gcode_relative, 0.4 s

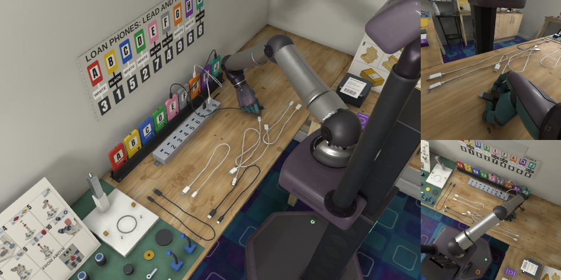R 478 -188 -3, -35 -40 -85, -75 66 0, 14, tips 17 26 106, 17 67 107, 7 43 74, -10 40 66, -22 39 60. Base. Camera -175 811 1168, 45 -47 -76, -72 -69 0

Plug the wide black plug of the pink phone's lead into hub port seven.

G91 G1 X0.0 Y0.0 Z0.0 A0.0 B0.0 C0.0 S7.2
M100 (thumb) 0.7 5.1 -0.2
M100 (index) 0.5 -5.4 -0.2
